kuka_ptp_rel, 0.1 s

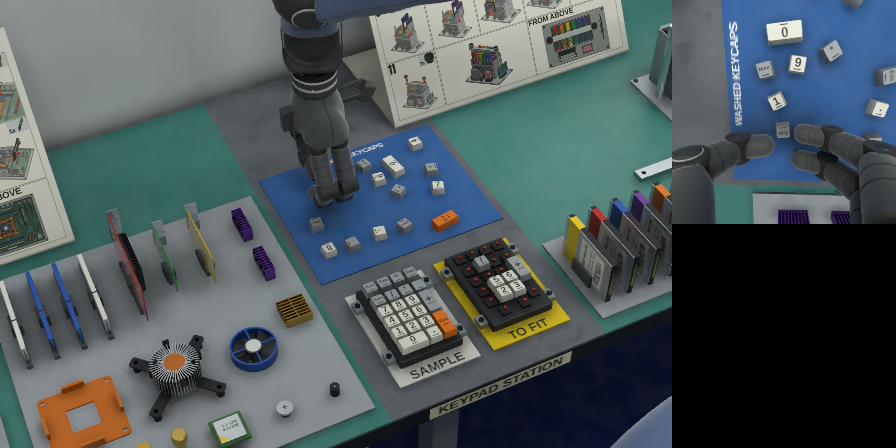R joints 104 -2 -120 71 -65 23 -21, 869 144 872, 0 0 -100, -100 -9 0, 19, tips 0 -22 159, 15 20 160, -15 19 160. Torso joints 656. Camera -237 439 1964, 67 -19 -72, -31 -95 -3

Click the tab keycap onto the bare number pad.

PTP_REL {A1 -0.24, A2 -0.04, A3 -0.09, A4 -0.15, A5 0.12, A6 -0.13, A7 -0.06}
GRIP(19.1)
